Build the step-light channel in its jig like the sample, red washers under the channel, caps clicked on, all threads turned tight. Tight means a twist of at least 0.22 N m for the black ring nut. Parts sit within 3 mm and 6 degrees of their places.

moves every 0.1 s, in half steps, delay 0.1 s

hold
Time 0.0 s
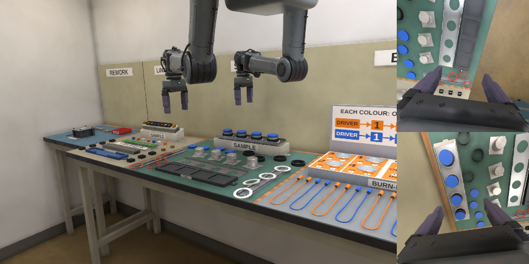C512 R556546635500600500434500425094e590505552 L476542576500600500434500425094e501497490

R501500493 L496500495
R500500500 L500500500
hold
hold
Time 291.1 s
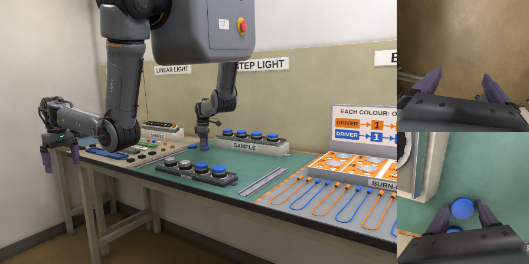C512 R504607657500600500481500402055e525533572 L376578515500600500441500419094e444536457

hold
hold
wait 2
R499488498
R499472492
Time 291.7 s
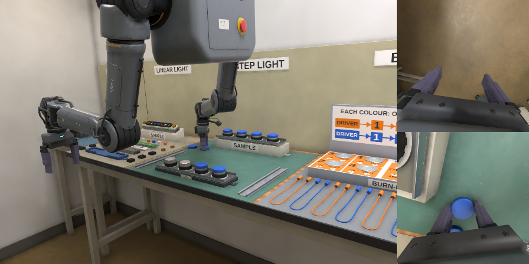C512 R504607657500600500481500402050e525533572 L376578515500600500441500419094e444536457

R493446470
R487428445
R478436414
R474454391
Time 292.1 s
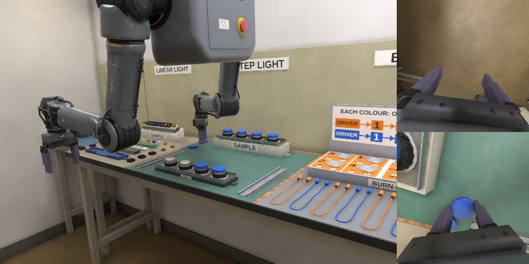C512 R502594649500600501481501402050e527536564 L376578515500600500441500419094e444536457

R471478379
R471494378e541514414
R471500379e548506420
R471502379e550500424
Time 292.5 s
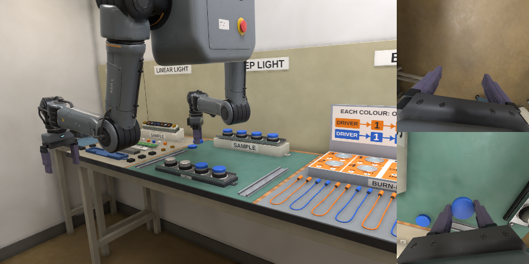C512 R495590623500600500481500402050e534540544 L376578515500600500441500419094e444536457

R471502379e551494432
R471502379e558492442
R472502381e561488456
R472502381e563486470
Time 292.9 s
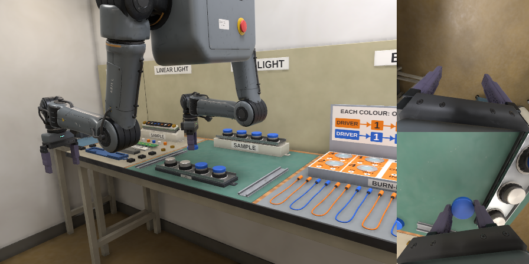C512 R489590597500600500481500402050e546539529 L376578515500600500441500419094e444536457

R471500384e560484487
R472502392e554486503
R479502417e537490510
R488502447e521494508
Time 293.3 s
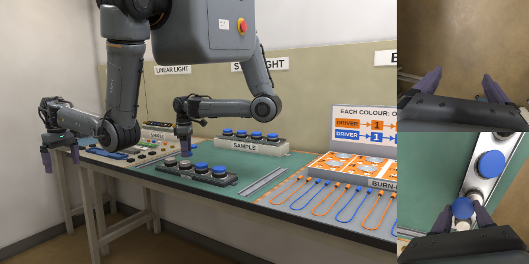C512 R483590572500600500481500402050e560536527 L376578515500600500441500419094e444536457

R494506476e507498501
R497508493e499500498
R499506498e497500497
R501504502e499500498
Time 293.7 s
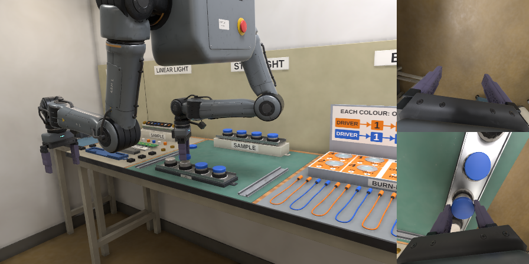C512 R481591567500600500481500402050e562535528 L376578515500600500441500419094e444537457

hold
hold
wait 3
R500504500
R499510498
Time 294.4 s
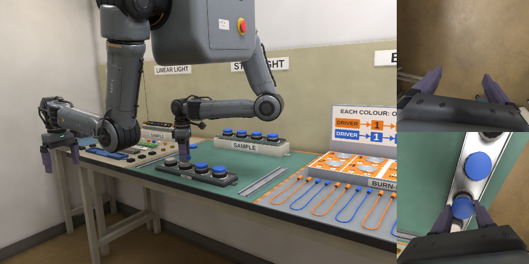C512 R482592567500600500481500402050e562535528 L376578515500600500441500419094e444537457

R499514498
R498516501
R500518500
R500518500
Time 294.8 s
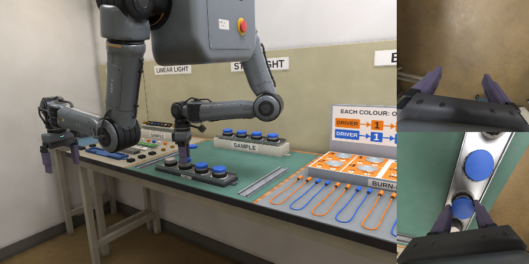C512 R481595567500600500481500402050e562536527 L376578515500600500441500419094e444537457

R500518500
R500518500
R500522500
R500524500
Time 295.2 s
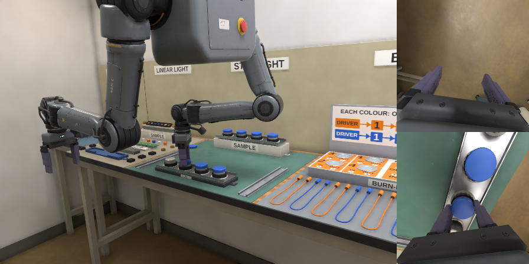C512 R481597567500600500481500402050e561535526 L376578515500600500441500419094e444536457

hold
hold
R502522499
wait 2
R502512499502500499516
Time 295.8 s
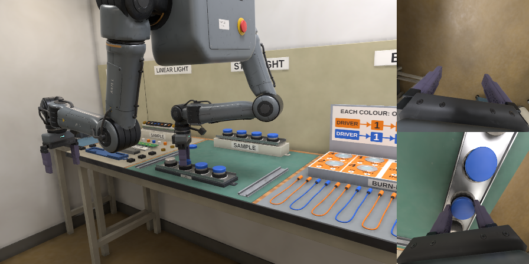C512 R481597567500600500481500402050e561536526 L376578515500600500441500419094e444536457

R502506499
R502504499
hold
R500498500500500500500
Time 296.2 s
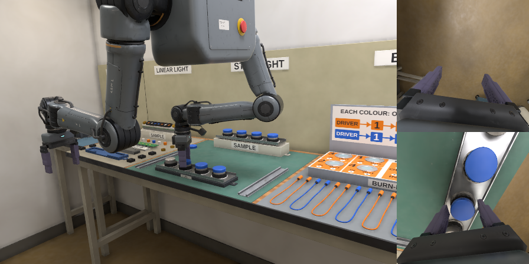C512 R481598567500600500481500402066e561536526 L376578515500600500441500419094e444537457

hold
R498500501
hold
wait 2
R500488500
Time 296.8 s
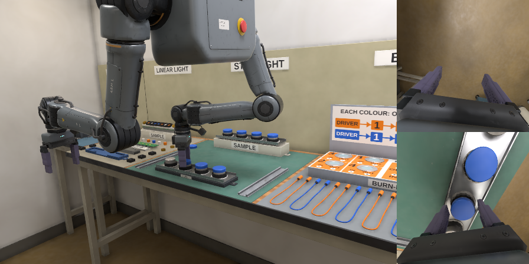C512 R481598567500600500481500402066e561536526 L376578515500600500441500419094e444537457

R501474502
R503468516
R503470536500498500500
R502482569500494500500
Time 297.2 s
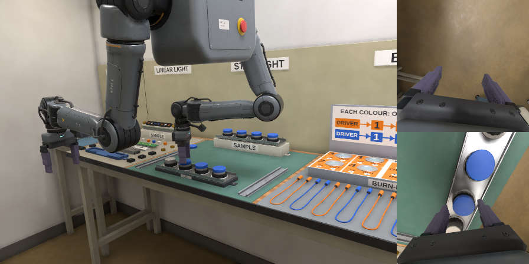C512 R482593569500600500481500402066e561536527 L376578515500600500441500419094e444536457

R502494600500492500500
R504500618500492500500
R506500624500490500500
R508500628502490499500
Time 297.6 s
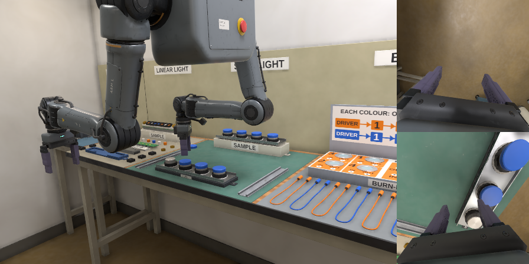C512 R482591589500600500486500401066e549539528 L376578515500600500441500419094e444537457

R506500628502492499500
R506498628502492499500
R507498630502490499500
R506500628502490499500
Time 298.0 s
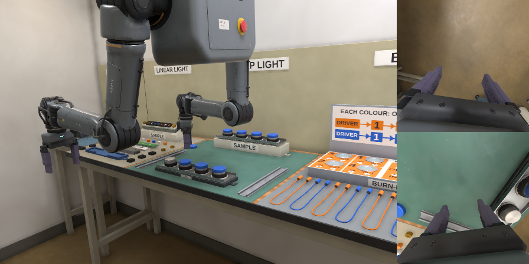C512 R484591617500600499493499400066e534541541 L376578515500600500441500419094e444537457

R506500628502490499500
R508498628502492499500
R507498626502492499500
R507498621502492499500
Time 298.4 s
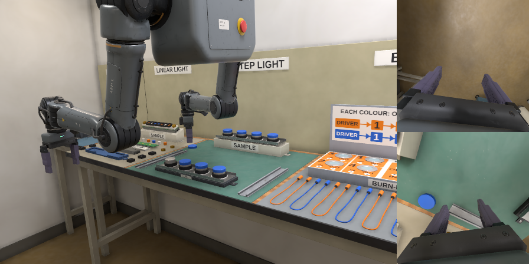C512 R486591645500600499501499400066e523536563 L376578515500600500441500419094e444537457

R506500609503492501500
R503504577
R502514545502498499500
R502532519
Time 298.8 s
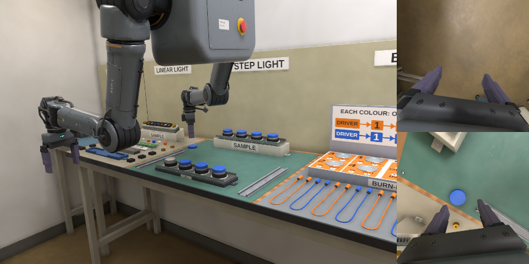C512 R487591668500600500506500400066e518526583 L376578515500600500441500419094e444537457

R502542504
R502536499
R500522500
R500510500
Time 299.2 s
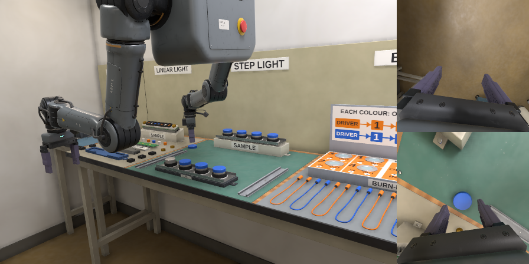C512 R487598670500600500507500400066e517523587 L376578515500600500441500419094e444537457

hold
hold
hold
hold
R498506501498498501500
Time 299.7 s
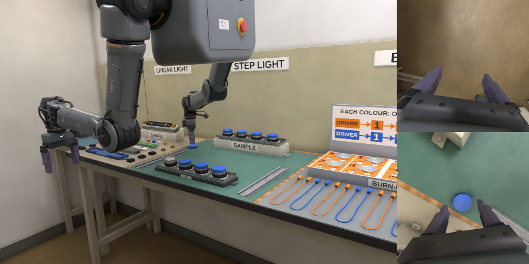C512 R487599670500600501507500400066e517523587 L376578515500600500441500419094e444537457

R498514501
R501524502
R502534499
R502530499
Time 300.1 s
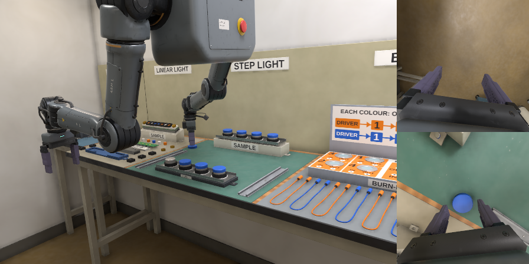C512 R487603670500600500507500400066e517521589 L376578515500600500441500419094e444537457

R500518500
hold
hold
R500500500500500500472
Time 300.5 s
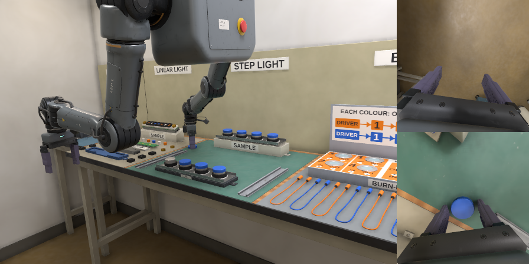C512 R487607670500600500507500400066e516520591 L376578515500600500441500419094e444537457

R500502500
hold
hold
hold
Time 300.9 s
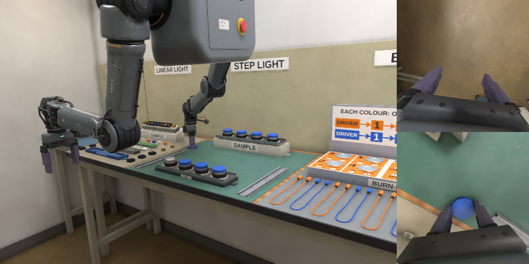C512 R487607670500600500507500400051e516519591 L376578515500600500441500419094e444537457

hold
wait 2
R499488498
R498472495
R494448476
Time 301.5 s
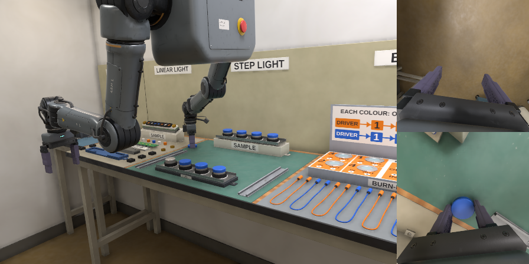C512 R487605670500600500507500400050e516520590 L376578515500600500441500419094e444537457

R488430453
R481436421
R474452396
R473472383
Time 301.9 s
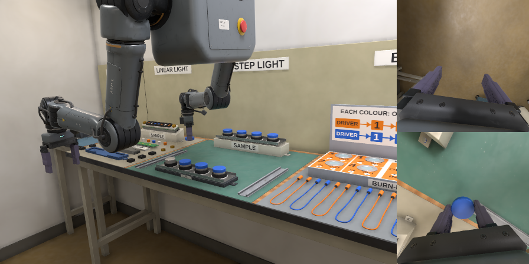C512 R484592657500600500507500400050e519530576 L376578515500600500441500419094e444536457

R471490379
R471500379
R470502382
R470502382
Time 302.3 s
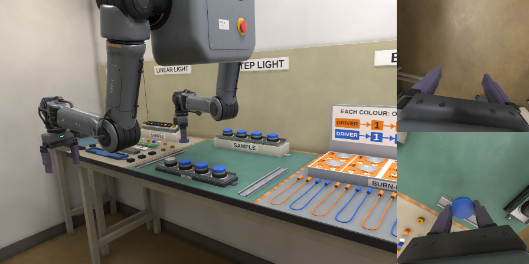C512 R477589631500600500507500400050e524538556 L376578515500600500441500419094e444536457

R470502382
R472502381e544506446
R472500381e546502456
R472500386e541500465
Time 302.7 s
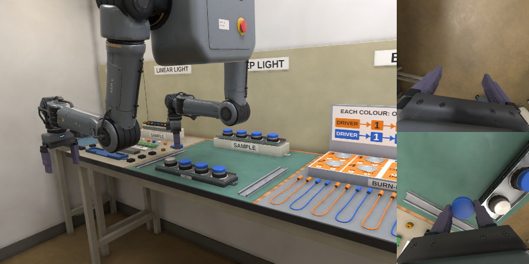C512 R471589605500600500507500400050e533541541 L376578515500600500441500419094e444536457

R473500394e536498473
R480500419e526498484
R487502449e516498491
R491504475e505500496
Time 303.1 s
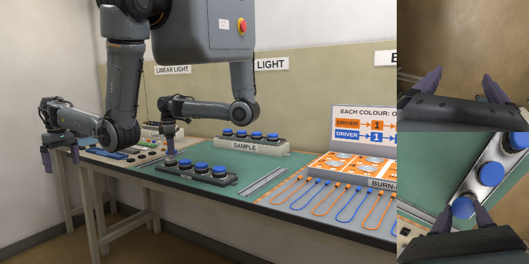C512 R465589584500600500507500400050e541540536 L376578515500600500441500419094e444536457

R497506493e501500497
R500508500e499500498
Re499500498
hold
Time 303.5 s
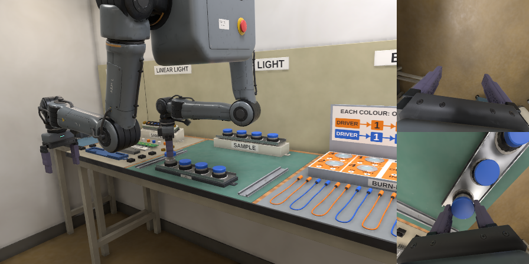C512 R465591582500600500507500400050e542540535 L376578515500600500441500419094e444536457

hold
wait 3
R500506500
R498510501
R498514501
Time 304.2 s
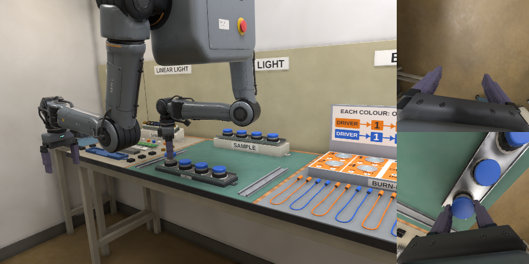C512 R465592582500600500507500400050e542540535 L376578515500600500441500419094e444536457

R498518501
R500520500
R500518500
R500518500
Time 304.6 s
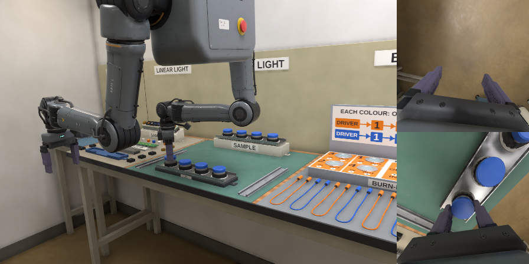C512 R464595582500600500508500400050e541540535 L376578515500600500441500419094e444536457

R500520500
R500520500
R500524500
hold
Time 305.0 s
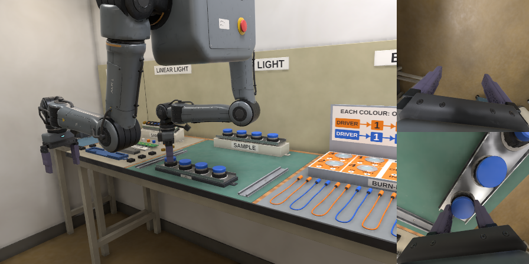C512 R464597582500600499507499400050e541540534 L376578515500600500441500419094e444536457

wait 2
R503518501
R503512501
R501508502
R501504502500500500516
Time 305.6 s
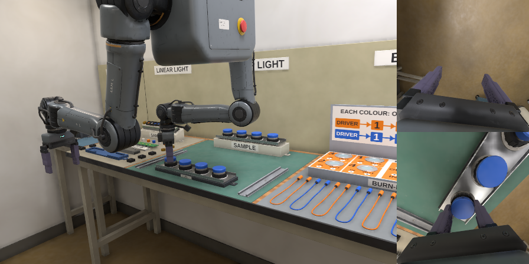C512 R464597582500600499507499400050e541540534 L376578515500600500441500419094e444536457

hold
hold
hold
hold
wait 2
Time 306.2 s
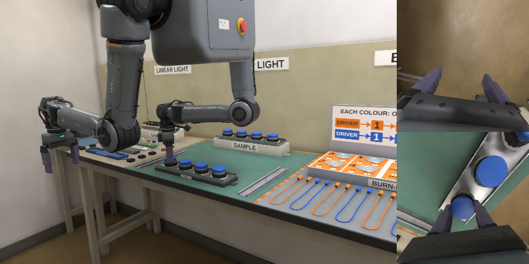C512 R464597582500600499508499400057e541540534 L376578515500600500441500419094e444536457

R500500500
hold
hold
hold
R501486502
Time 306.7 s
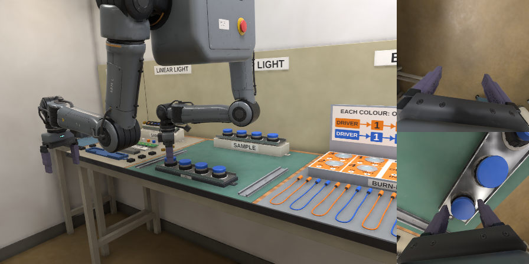C512 R464597582500600499507499400066e541540534 L376578515500600500441500419094e444536457

R497470508500500500527
R487450530
R474440555
R459456586
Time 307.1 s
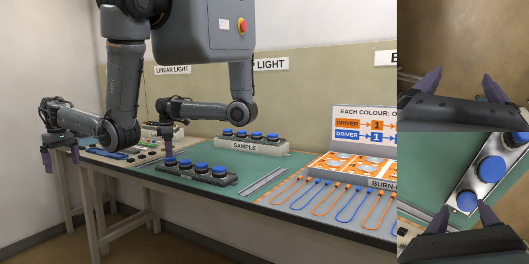C512 R463589586500600499507499400066e539540536 L376578515500600500441500419094e444536457

R451482607
R448494610
R456498598
R471500567503500501500
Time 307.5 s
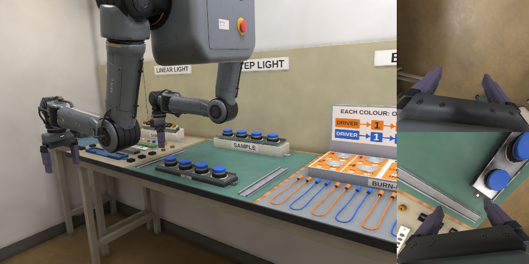C512 R452585609500600499507499400093e522539548 L376578515500600500441500419094e444536457

R485500535
R494502511
hold
R500500500
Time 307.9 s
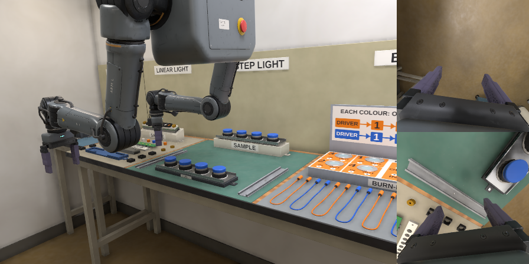C512 R449585616500600500507500400093e516537555 L376578515500600500441500419094e444536457

hold
hold
R500500500
hold
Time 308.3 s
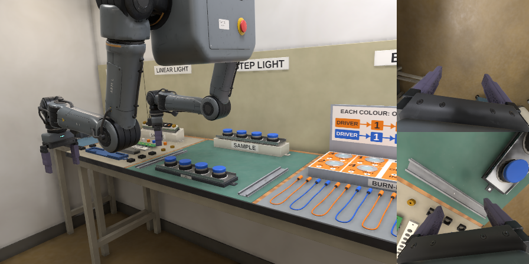C512 R449585616500600500507500400093e516537555 L376578515500600500441500419094e444536457

hold
hold
hold
hold
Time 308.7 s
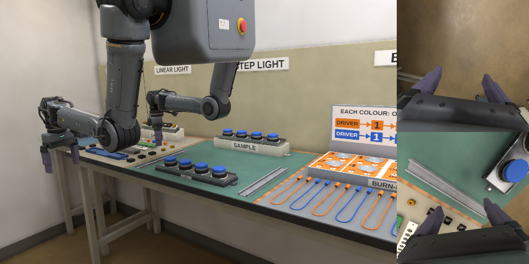C512 R449585616500600500507500400093e516537555 L376578515500600500441500419094e444536457

done
